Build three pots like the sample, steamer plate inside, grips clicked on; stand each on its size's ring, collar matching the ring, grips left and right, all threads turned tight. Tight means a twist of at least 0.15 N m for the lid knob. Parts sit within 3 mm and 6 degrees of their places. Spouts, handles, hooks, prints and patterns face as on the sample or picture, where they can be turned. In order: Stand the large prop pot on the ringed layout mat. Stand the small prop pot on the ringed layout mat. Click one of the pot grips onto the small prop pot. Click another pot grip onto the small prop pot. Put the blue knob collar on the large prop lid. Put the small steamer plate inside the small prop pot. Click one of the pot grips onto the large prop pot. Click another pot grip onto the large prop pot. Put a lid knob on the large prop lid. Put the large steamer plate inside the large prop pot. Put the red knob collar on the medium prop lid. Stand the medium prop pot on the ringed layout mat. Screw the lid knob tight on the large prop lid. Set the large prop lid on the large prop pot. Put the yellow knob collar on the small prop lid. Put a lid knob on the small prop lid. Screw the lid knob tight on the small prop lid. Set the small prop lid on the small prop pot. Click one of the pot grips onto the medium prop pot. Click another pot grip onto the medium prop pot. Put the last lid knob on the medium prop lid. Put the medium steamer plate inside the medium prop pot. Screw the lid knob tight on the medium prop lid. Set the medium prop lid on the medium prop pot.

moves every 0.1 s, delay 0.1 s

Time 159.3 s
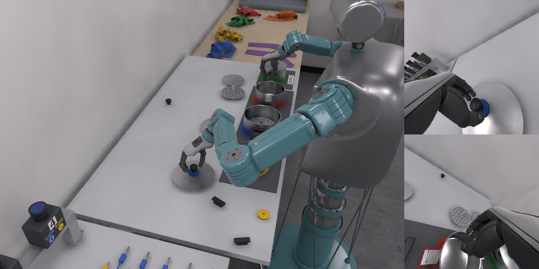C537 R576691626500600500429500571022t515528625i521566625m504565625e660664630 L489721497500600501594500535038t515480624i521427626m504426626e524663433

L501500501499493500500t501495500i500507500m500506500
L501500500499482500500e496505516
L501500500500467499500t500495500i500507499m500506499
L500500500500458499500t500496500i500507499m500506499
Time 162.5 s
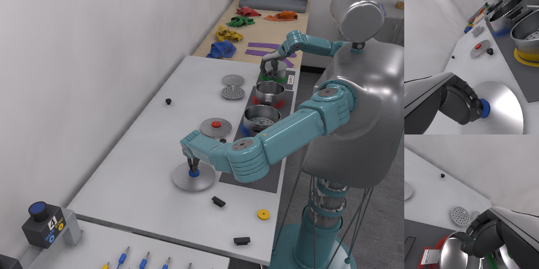C537 R576691626500600500429500571022t515528625i521566625m504565625e661664630 L489721497500600500513500401020t515472624i522436626m504438625e525644418

L500503500500546500500
L500503500500552500500
L500503500500553500500
L500503500500553500500e483506552
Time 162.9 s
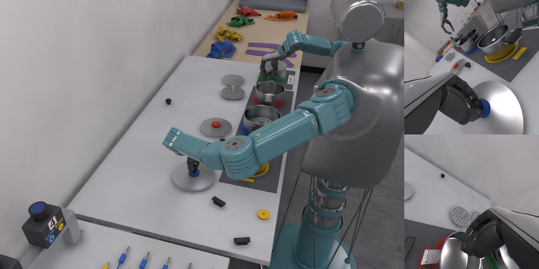C537 R576691626500600500429500571022t515528625i521566625m504565625e661664630 L489721497500600500452500412020t515472624i522436626m504438625e521651429

L500503501500554500500
L500503501500541500500
L500503501500520500500
hold
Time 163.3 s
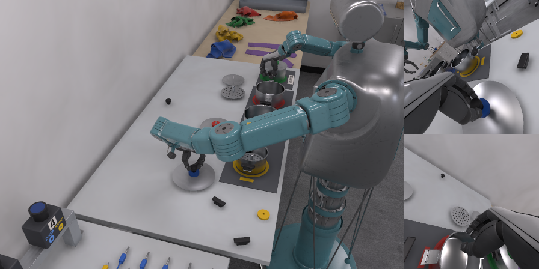C537 R576691626500600500429500571022t515528625i521566625m504565625e660664630 L489721497501600501407501464020t515472624i522436626m504438625e515652449

hold
Lt503475491
L500503499499498500500t501488497i499509498m500504499
L500503499499497500500t500501500i500499500m500499500
